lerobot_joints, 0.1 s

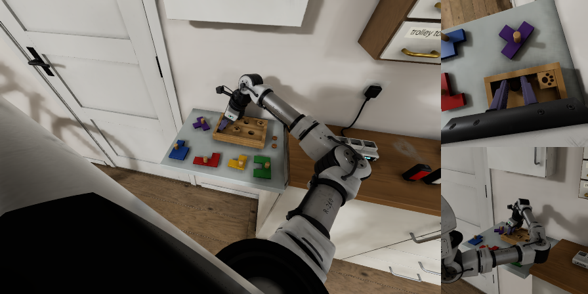R joints 19 84 -80 91 -81 79 -36, 715 333 42, -12 42 -90, 96 29 1, 27. Torso joints 582. Camera 236 42 521, 56 36 -75, 53 -85 0
{"j1.pos": 18.9, "j2.pos": 84.3, "j3.pos": -79.7, "j4.pos": 90.6, "j5.pos": -80.9, "j6.pos": 79.2, "j7.pos": -36.5, "grip.pos": 24, "t1.pos": 581.8}

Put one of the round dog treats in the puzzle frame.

{"j1.pos": 21.8, "j2.pos": 85.8, "j3.pos": -78.9, "j4.pos": 93.4, "j5.pos": -81.3, "j6.pos": 78.4, "j7.pos": -28.1, "grip.pos": 24, "t1.pos": 581.8}
